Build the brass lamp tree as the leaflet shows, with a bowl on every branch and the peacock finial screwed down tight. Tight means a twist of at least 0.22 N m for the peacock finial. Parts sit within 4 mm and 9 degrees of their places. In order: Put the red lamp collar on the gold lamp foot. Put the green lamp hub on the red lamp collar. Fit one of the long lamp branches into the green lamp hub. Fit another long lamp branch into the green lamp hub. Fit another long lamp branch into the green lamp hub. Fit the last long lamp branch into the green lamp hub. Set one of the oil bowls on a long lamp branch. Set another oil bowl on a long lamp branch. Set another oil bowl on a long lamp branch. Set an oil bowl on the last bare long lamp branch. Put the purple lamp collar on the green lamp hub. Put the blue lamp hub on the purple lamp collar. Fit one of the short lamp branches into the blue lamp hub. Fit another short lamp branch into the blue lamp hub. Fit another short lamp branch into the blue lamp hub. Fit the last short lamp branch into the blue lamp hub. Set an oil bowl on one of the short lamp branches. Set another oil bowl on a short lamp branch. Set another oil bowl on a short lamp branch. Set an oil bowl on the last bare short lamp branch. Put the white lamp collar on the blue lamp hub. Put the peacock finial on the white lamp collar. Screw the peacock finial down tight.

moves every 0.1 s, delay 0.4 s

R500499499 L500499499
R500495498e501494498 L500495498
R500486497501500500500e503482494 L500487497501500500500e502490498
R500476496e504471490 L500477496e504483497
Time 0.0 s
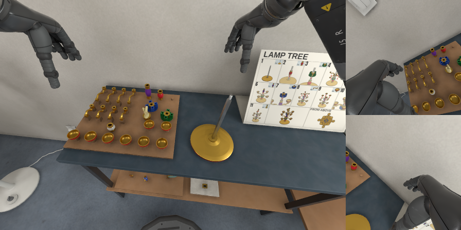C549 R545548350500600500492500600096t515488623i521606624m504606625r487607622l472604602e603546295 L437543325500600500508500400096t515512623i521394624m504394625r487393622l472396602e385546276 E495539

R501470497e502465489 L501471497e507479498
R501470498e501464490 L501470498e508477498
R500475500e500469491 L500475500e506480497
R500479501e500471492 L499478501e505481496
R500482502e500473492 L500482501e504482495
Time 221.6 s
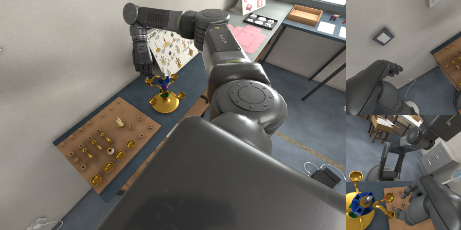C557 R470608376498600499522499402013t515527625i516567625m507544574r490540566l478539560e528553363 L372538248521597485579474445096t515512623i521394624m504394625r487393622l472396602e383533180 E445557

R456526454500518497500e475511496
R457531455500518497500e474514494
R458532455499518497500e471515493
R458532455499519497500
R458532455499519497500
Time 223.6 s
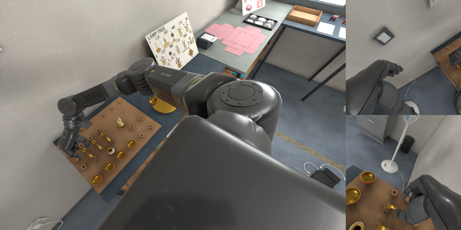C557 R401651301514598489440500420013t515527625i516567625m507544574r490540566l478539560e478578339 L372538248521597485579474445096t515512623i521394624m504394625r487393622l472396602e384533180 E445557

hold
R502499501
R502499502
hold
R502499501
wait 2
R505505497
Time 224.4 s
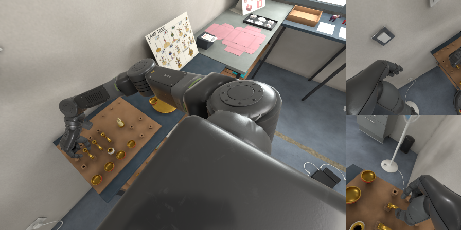C557 R401652301514599490440500420013t515527625i516567625m507544574r490540566l478539560e478578339 L372538248521597485579474445096t515512623i521394624m504394625r487393622l472396602e384533180 E445557

R508513494e502504499
R510521493
R508523495t500504500i500499501
R506521497i500497501
R503515499i500496500
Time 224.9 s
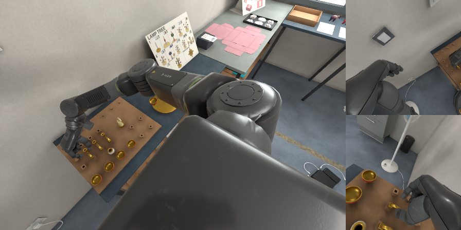C557 R402653301514598490440500420013t515527625i516567625m507544574r490540566l478539560e479579339 L372538248521597485579474445096t515512623i521394624m504394625r487393622l472396602e384533180 E445557

R501507499t500504499i500496499
Rt500501500i500498500
R501499500
Rt500501500i500498500
Rt500505500i500494500
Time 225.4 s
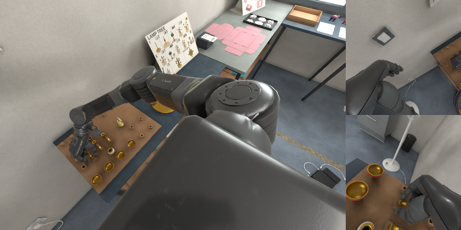C557 R405663299514598489440500420008t515531625i516564626m507544574r490540566l478539560e480584337 L372538248521597485579474445096t515512623i521394624m504394625r487393622l472396602e384533180 E445557

hold
Rt500505500i501494500
Rt500504498i501495498
Rt501512496i502488495m500500498r500500498l501500498
Rt502519493i503481492m500500497r500500497
Rt502519493i504481492m500500497r500500497l501500497
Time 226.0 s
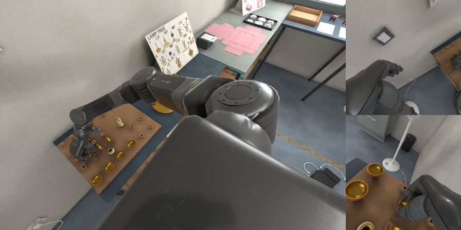C557 R404663299514598489440500420002t515534625i516559626m507544574r490540566l478539560e479584337 L372538248521597485579474445096t515512623i521394624m504394625r487393622l472396602e384533180 E445557

Rt502519492i504480492m500500497r500500497
Rt502519493m500500497r500500497l501500497
Rm500500497r500500497
Rm500500497r500500497l500500498
R503498499t502519493i496480491m500500497r500501497l500500498
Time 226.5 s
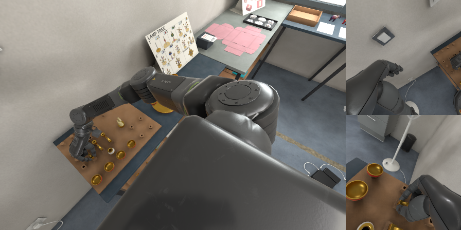C557 R404663299514599490440500420000t515537624i519558626m507544571r490540563l479539557e479584337 L372538248521597485579474445096t515512623i521394624m504394625r487393622l472396602e384533180 E445557

R503493499
R503487499t503519493m500500497r500501498l500501498
R502481499
R500476500t504520492m500501498r499501499
R501476500
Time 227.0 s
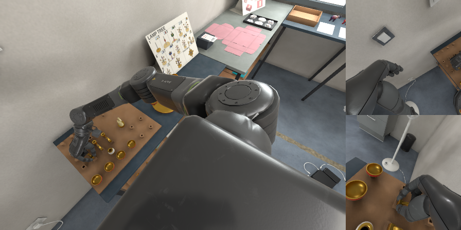C557 R404663299513599490439500421000t516536624i524557626m507544566r490540558l479539553e480584337 L372538248521597485579474445096t515512623i521394624m504394625r487393622l472396602e384533180 E445557

R502479500t508519493i496480491r500501499l500501499e499486507
R501486500
Rt511519493i498480491r500502499l500501499
Rt509520492i503482493
hold
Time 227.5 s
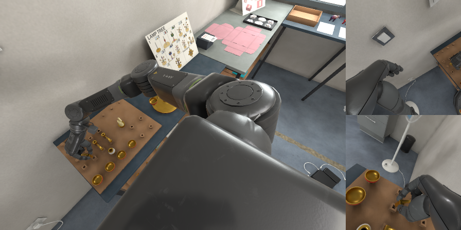C557 R404655299513599490440500420000t513538623i524556626m507545563r490542557l479540552e481580340 L372538248521597485579474444096t515512623i521394624m504394625r487393622l472396602e384533180 E445557

Rt503520492i499480491
R502495501i503482492
R503489502t497517493i503481492
R507483508500502500500
R514481517500505500500
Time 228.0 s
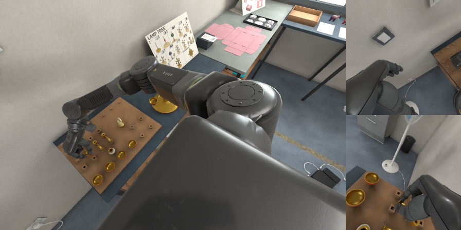C557 R404653299514598489440500420000t522537624i516557626m507545563r490543556l478542551e480578341 L372538248521597485579474445096t515512623i521394624m504394625r487393622l472396602e384533180 E445557

R521480528500510500500t496516494
R528477537500515500500
R533475543500519501500e549476532
R537472547501524501500e557469531
R539471549501528500500t497516494
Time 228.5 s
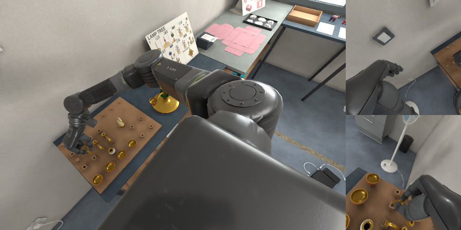C557 R408647303513599489436500423000t523539623i516557625m507545563r490543556l478542551e484575345 L372538248521597485579474445096t515512623i521394624m504394625r487393622l472396602e384533180 E445557

R539470550501531500500
R538470549500533500500
R538470549500535500500
R538470549501536500500
R538471549501537500500e556482496
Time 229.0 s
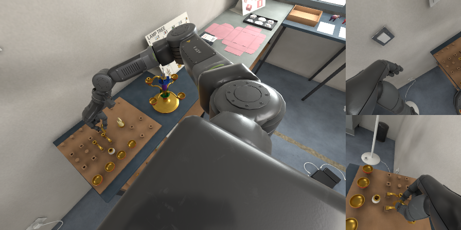C557 R424634325507599486412500453000t520539623i516556625m507545563r490543556l478542551e509562360 L372538248521597485579474445096t515512623i521394624m504394625r487393622l472396602e384533180 E445557

R537470548501538500500e550484493
R538470549501538499500
R538470549501537499500t499514494i503483492
R537470548501535499500
R537470549501534499500
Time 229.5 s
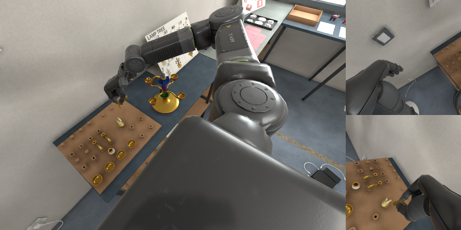C557 R442620350498599486401499512000t518540623i516555625m507545563r490543556l478542551e539552362 L372538248521597485579474445096t515512623i521394624m504394625r487393622l472396602e383533180 E445557

R537470549501532499500t500516494i503484493
R536471547501529498500
R534472544501525498500
R530475539500520499500
R525479533500514499500
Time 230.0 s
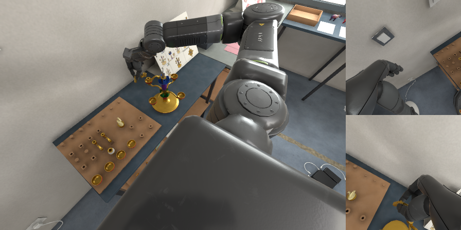C557 R460605375491599490425500566000t516539623i516553624m507545563r490543556l478542551e559548357 L372537248521597485579474445096t515512623i521394624m504394625r487393622l472396602e383533180 E445557

R519484525501509499500t504517494
R514488517501506499500
R508492509
R504495504500502500500
hold
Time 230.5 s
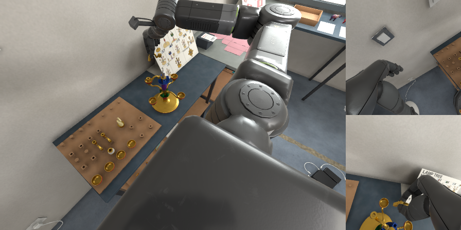C557 R474594395490599494453500588000t514539623i517554624m507545563r490543556l478542551e567547353 L372537248521597485579474445096t515512623i521394624m504394625r487393622l472396602e383533180 E445557

hold
R499499498
B500501499
B500506489
Rt505517493 B501514472
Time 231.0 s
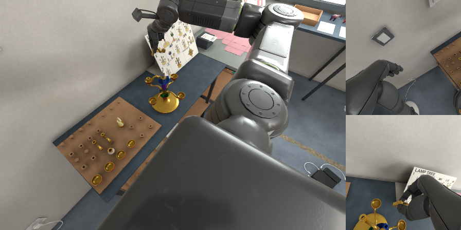C557 R478591399490599495458500591000t515539624i517554624m507545563r490543556l478542551e568547352 L372537248521597485579474445096t515512623i521394624m504394625r487393622l472396602e383533180 E445557

B501522455
B501526448
B501525452
B501518465
B501508483
Rt500516493
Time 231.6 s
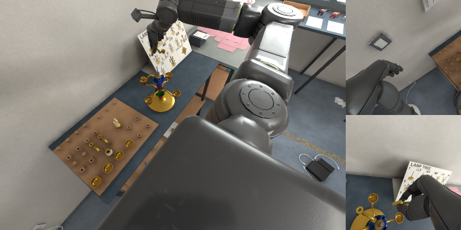C557 R477592398490599495458500591000t516539624i517554624m507545563r490543556l478542551e567547351 L371537248521597485579474445096t515512623i521394624m504394625r487393622l472396602e382533178 E445557

hold
hold
hold
hold
hold
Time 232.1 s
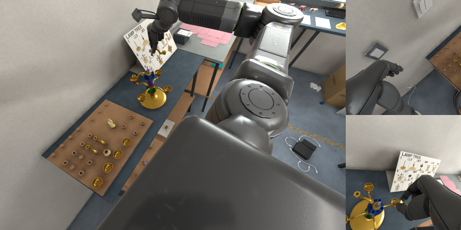C557 R478591399490599495457500590000t518540623i517554624m507545563r490543556l478542551e569547354 L372538249521597486579474445096t515512623i521394624m504394625r487393622l472396602e384533181 E445557

hold
hold
hold
hold
R500495498
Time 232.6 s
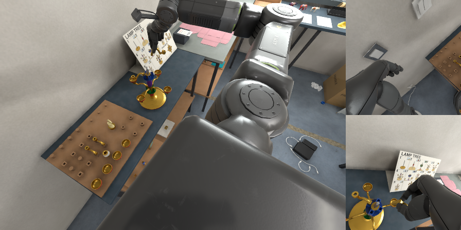C557 R477591399490599495457500591000t517540623i517554624m507545563r490543556l478542551e568547353 L372538248521597485579474445096t515512623i521394624m504394625r487393622l472396602e383533180 E445557

hold
R499503498501499499500
R499516498501497497500
R497529498501496496500
R496536497502495496500
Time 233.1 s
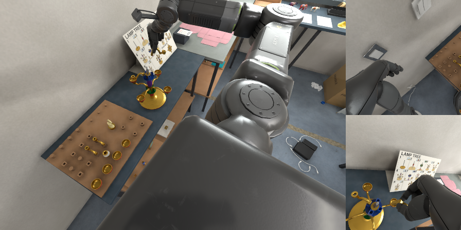C557 R477591399490599495458500591000t517540623i517554624m507545563r490543556l478542551e568547352 L372537248521597485579474445096t515512623i521394624m504394625r487393622l472396602e383533180 E445557

R493537496502496497500
R491533494
R490524494
R492517494t500516493
R495507496
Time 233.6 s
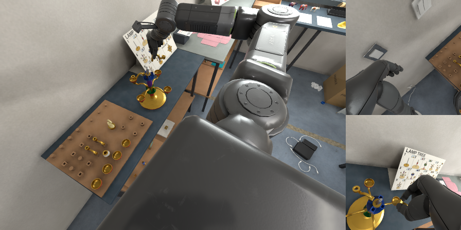C557 R476601399494600496453501588000t517540623i517554624m507545563r490543556l478542551e566548354 L372537248521597485579474445096t515512623i521394624m504394625r487393622l472396602e383533180 E445557

R498502498
hold
hold
hold
R500498498502501497500
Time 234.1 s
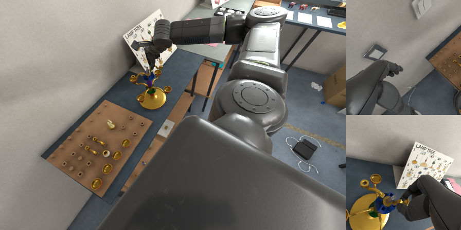C557 R473613397496600497451501587000t517540623i517554624m507545563r490543556l478542551e562549356 L372537248521597485579474445096t515512623i521394624m504394625r487393622l472396602e383533180 E445557

R500498498505501495500
R499498497506501493500
R499499497507501493500
R499499497507501493500
R499499498507501493500
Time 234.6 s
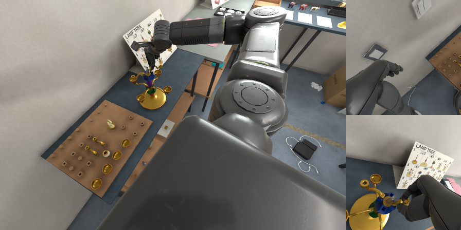C557 R473613397497600498452501588000t516540623i517554624m507545563r490543556l478542551e561549356 L372537248521597485579474445096t515512623i521394624m504394625r487393622l472396602e383533180 E445557

R499499498506501493500
R500499498506501493500
R500499497506501493500
R500499498506501493500
hold
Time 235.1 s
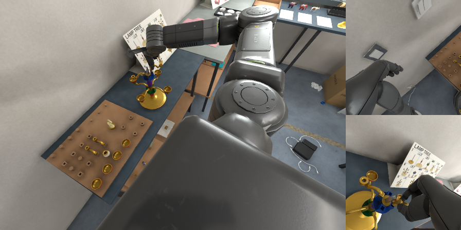C557 R472613397508599509453496588000t515540623i517554624m507545563r490543556l478542551e557549358 L372537248521597485579474445096t515512623i521394624m504394625r487393622l472396602e383533180 E445557

R500498499502501498500
hold
hold
hold
R500500498501502501500
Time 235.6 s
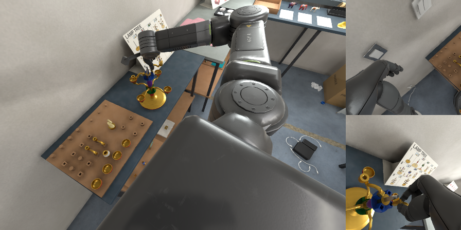C557 R473613396519597518454493589000t515540623i517554624m507545563r490543556l478542551e553550359 L372537248521597485579474445096t515512623i521394624m504394625r487393622l472396602e383533180 E445557

R501502498501505502500
R501504498501505502500e497499501
R500504499501504501500t504516494i503484493e496497502
R500503499
R500504498
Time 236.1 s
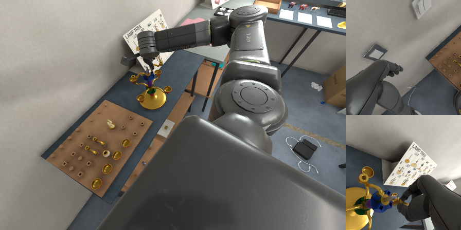C557 R473613397519596518455492589000t515540623i517554624m507545563r490543556l478542551e552550359 L372537248521597485579474445096t515512623i521394624m504394625r487393622l472396602e383533180 E445557

R501504498
R501505498
R501505498
hold
hold
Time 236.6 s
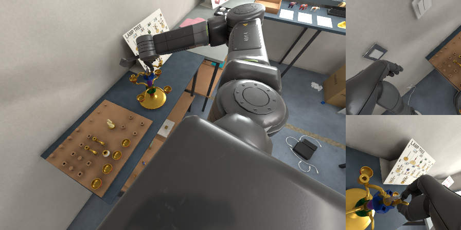C557 R473615396519597518461490591000t516539623i519554625m507545563r490543556l478542551e551549360 L372537248521597485579474445096t515512623i521394624m504394625r487393622l472396602e383532180 E445557

R500502498
R500500498499502499500t506517494i500480492
R501500499499505500500
R501500499500508500500
R500499499500510500500
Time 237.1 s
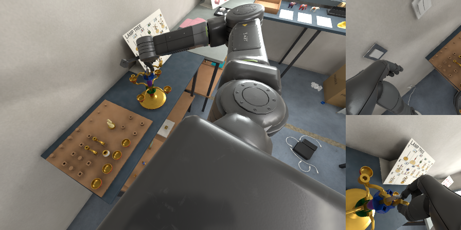C557 R473615397518597519461490591000t515539623i519557625m507545563r490543556l478542551e550549360 L372537248521597485579474445096t515512623i521394624m504394625r487393622l472396602e383533181 E445557

R500499499500510500500
R500500499500508500500
R500501499t506520492i503481492
R500502499
hold
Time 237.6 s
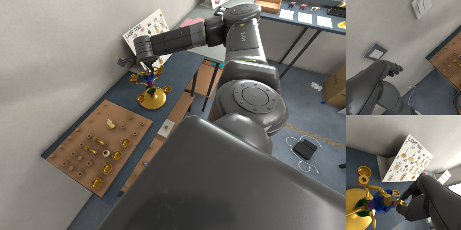C557 R473615396520597516470491595000t515536624i516557626m507545563r490543556l478542551e548550361 L372537248521597485579474445096t515512623i521394624m504394625r487393622l472396602e383532180 E445557

hold
hold
R501501499500498500500
R501500499500496500500
R501500499500495500500
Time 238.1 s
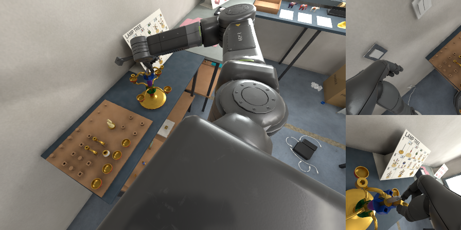C557 R473616396521597515476491597000t515536624i516557626m507545563r490543556l478542551e545550362 L372537248521597485579474445096t515512623i521394624m504394625r487393622l472396602e383532180 E445557

R500500500500495500500
R500501500
R500502499
R500503499
R500503499
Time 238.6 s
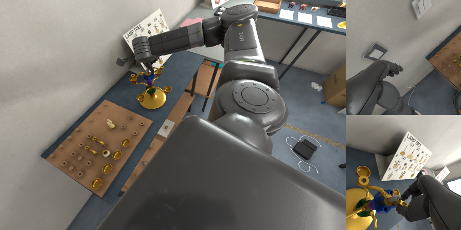C557 R473616396520597515472491595000t515536624i516557626m507545563r490543556l478542551e547550361 L372537248521597485579474445096t515512623i521394624m504394625r487393622l472396602e383532180 E445557

hold
hold
hold
R500501499501498500500
R500502499501497500500
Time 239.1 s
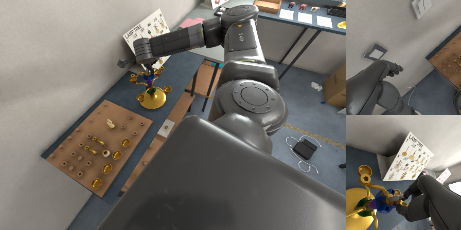C557 R473617396520597516470491595000t515536624i516557626m507545563r490543556l478542551e547550361 L372537248521597485579474445096t515512623i521394624m504394625r487393622l472396602e383532180 E445557

R501503499500497500500
R501502500500497500500
hold
hold
hold
Rt504516495i502486495
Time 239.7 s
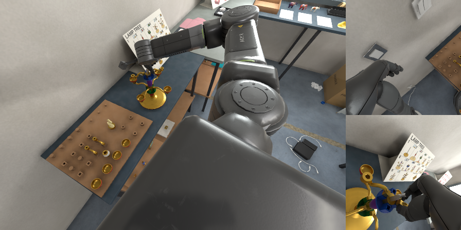C557 R473619396520597517467490594000t516536624i516557626m507545563r490543556l478542551e548551361 L372537248521597485579474445096t515512623i521394624m504394625r487393622l472396602e383532180 E445557

Rt502505499i501495499
Rt500499500i500501500
Rt500499500i500501500
Rt501498500i500501500
R500500499i500502500
Rt500495499i499506499m500500502r500499501l500499501
Rt499493499i499506499m500501504r500499502
Rt499496500m500500505r500498506l501498505
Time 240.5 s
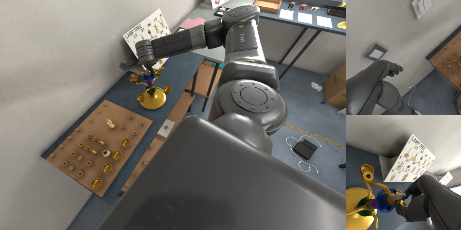C557 R473619396519597517465490593003t515534625i516559626m507545563r490543556l478542551e548551361 L372537248521597485579474445096t515512623i521394624m504394625r487393622l472396602e383533180 E445557

Rm499498507r500499504l501499504
Rr500499506
Rm500499504r500499505l501499503
hold
Rm500500502l500499502
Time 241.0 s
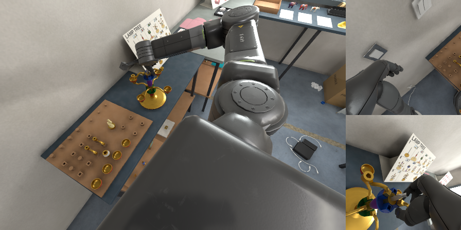C557 R473619396520597517465490593013t515528624i515565625m507546567r490542558l478540553e548551361 L372537248521597485579474445096t515512623i521394624m504394625r487393622l472396602e383532180 E445557

R501497499r500500501l500500502
R503491500
R505484500
R505477497500499500500
R501473492499497500500t500499500i500501500
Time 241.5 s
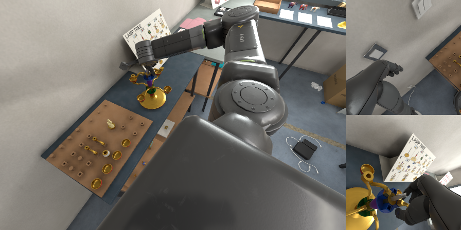C557 R473619396519597517465490593012t515528625i515566625m506543573r490540565l479538558e548551361 L372537248521597485579474445096t515512623i521394624m504394625r487393622l472396602e383532180 E445557

R492470484499492501500
R482469476499486502500
R473468467498479503500
R468469460496473504500
R465478456495469504500e499493501
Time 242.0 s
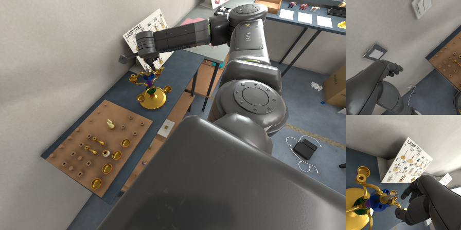C557 R474610395519597517463491592012t515527625i515566625m506543574r490540566l479539559e552549360 L372537248521597485579474445096t515512623i521394624m504394625r487393622l472396602e383532180 E445557

R464492454494465503500e496495502
R462510454493461503500e492500503
R462526454492457503500e488504504
R463536456491454502500
R464538458491453501500
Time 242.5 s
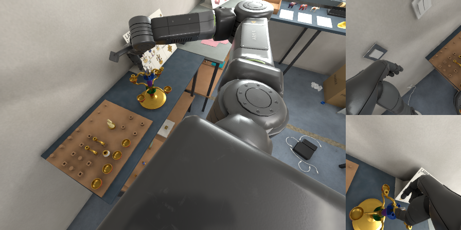C557 R459598378506598517429492570013t515527625i515567625m506543574r490540566l479539559e553547359 L372538248521597485579474445096t515512623i521394624m504394625r487393622l472396602e383533180 E445557

R465537461491455499500
R466535463492457498500
R465536462492458497500
R463538459493457496500
R462539457494458496500
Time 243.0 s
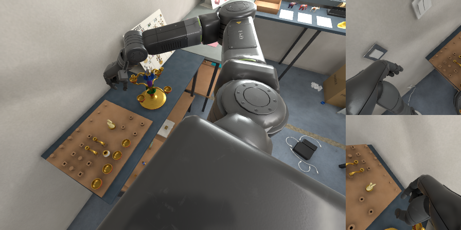C557 R440612356496600504400496503013t515527625i515567625m506543574r490540566l479539559e544548362 L372538248521597485579474445096t515512623i521394624m504394625r487393622l472396602e383533180 E445557

R462539455495460496500
R463538456496465496500e423532471
R465536458497470496500e427528463
R472532465499478497500e440523463
R481530472499486498500e457520467
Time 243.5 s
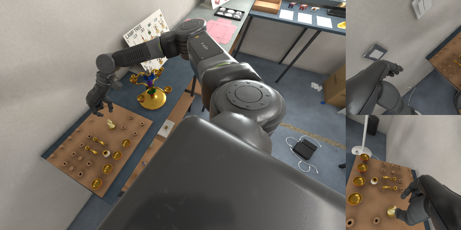C557 R423630336506599491422499437013t515527625i515567625m506543574r490540566l479539559e515560361 L372538248521597485579474445096t515512623i521394624m504394625r487393622l472396602e384533180 E445557

R490525483500493499500
R498521491
R502513497
R503505500501500501500
R502500500
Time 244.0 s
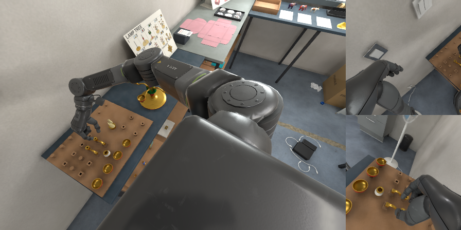C557 R409648318516598491453499412013t515527625i515567625m506543574r490540566l479539559e484573346 L372538248521597485579474445096t515512623i521394624m504394625r487393622l472396602e384533180 E445557

hold
hold
R506505498
R510512496500499500500
R512519496
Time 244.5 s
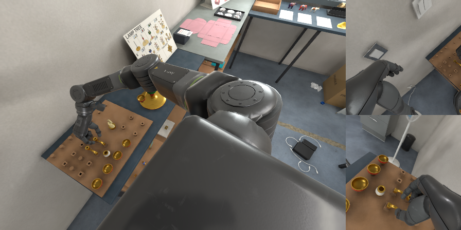C557 R409652317515599492454500411013t515527625i515567625m506543574r490540566l479539559e481577342 L372538248521597485579474445096t515512623i521394624m504394625r487393622l472396602e384533180 E445557

R510522497t500504500i500498500
R507520498i500496500
R503515499t500501500i500498500
R501507500t500506499i500495499
Rt500501500i500498500
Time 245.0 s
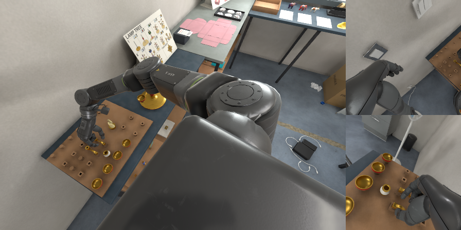C557 R412658316515599492455500411013t515527625i515567625m506543574r490540566l479539559e483579342 L372538248521597485579474445096t515512623i521394624m504394625r487393622l472396602e384533180 E445557

R501499500t500505499i500495499
Rt501510497i502490497m500500497r500500497l500501498
Rt500504500i500497500m500500501r499500500l500501500
Rt500499500i500501500m500500501r500500501l500500501
Rt501507498i501494498m500501500r500500499l501500500
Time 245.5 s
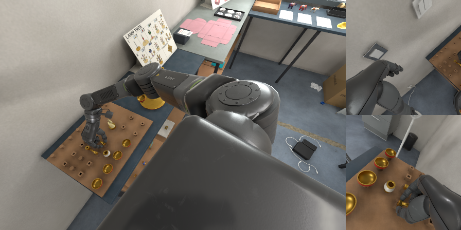C557 R413663315515598492455500411005t515532624i515562625m506543574r490540566l479539559e483583340 L372538248521597485579474445096t515512623i521394624m504394625r487393622l472396602e384533180 E445557

Rt501515495i502487495m500500497r500500497l501500497
Rt502517493i503485494m500500497
Rt502517494i503484494m500500497r500500497l501500497
Rm500500497r500500497
Rm500500497l500500498
